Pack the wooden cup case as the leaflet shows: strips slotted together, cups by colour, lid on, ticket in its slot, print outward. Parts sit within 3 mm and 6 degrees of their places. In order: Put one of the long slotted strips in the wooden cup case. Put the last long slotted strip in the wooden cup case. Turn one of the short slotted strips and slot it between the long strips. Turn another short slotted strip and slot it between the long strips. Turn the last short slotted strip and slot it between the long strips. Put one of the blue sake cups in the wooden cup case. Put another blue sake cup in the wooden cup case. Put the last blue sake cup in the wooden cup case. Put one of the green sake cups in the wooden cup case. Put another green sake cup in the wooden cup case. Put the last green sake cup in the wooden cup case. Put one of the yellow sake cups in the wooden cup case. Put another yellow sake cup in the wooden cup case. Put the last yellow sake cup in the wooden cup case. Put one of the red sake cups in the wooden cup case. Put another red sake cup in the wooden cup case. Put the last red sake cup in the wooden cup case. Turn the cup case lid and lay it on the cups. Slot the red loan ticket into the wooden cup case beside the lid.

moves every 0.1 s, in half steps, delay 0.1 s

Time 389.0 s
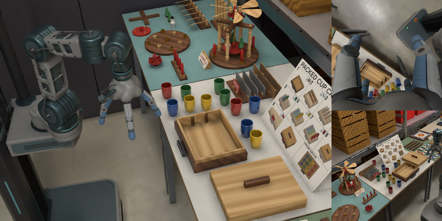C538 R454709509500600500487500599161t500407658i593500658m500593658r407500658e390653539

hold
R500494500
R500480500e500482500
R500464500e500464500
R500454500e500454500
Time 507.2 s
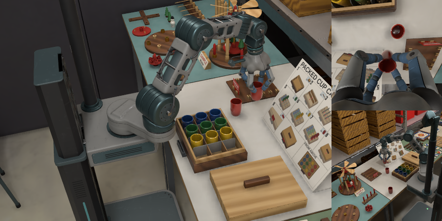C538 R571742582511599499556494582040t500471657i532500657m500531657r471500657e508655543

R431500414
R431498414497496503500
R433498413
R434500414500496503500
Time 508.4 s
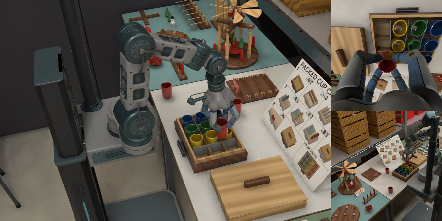C538 R530743529511599499551495586040t500471657i532500657m500531657r471500657e464642509

R483510477
hold
R500500500
hold
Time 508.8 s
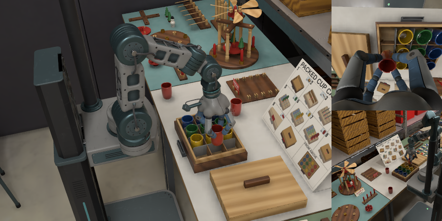C538 R528744526510599498550496586040t500471657i532500657m500531657r471500657e463642508

hold
R502522499503502503500
R503548497507502505500
R503572495e543516513
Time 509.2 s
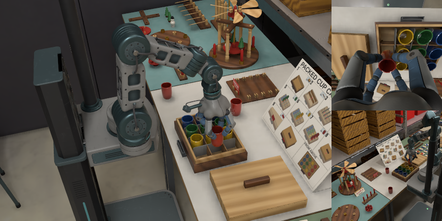C538 R528749526508600500551495586040t500471657i532500657m500531657r471500657e466643509

R500578497
R497566500t500508497i487501495m501485494r513501495
R501548502
R501524502i487501495m501485494r513501495
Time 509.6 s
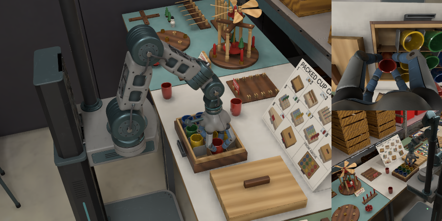C538 R528764526508600501551495586040t500471657i532500657m500530657r471500657e475646512

R497508500i487501495m501485494r513501495
Ri487501495m501485494r513501495
Ri487501495m501485494r513501495
Ri487501495m501485494r513501495
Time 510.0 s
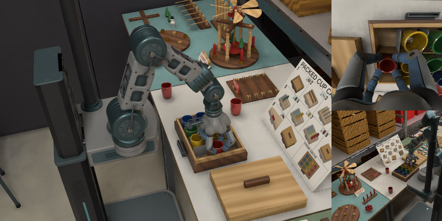C538 R528764526508600501551495586040t500471657i532500657m500530657r471500657e476646512

R500500500t500504499i493501498m501493498r507501498
R500498500t500501500i500500501m500501500r501500500
Rt500498500i502500500m500502500r498500500
Rt500496500i504500500m500504500r496500500
R501488502t500488499i511500499m500510499r488500499
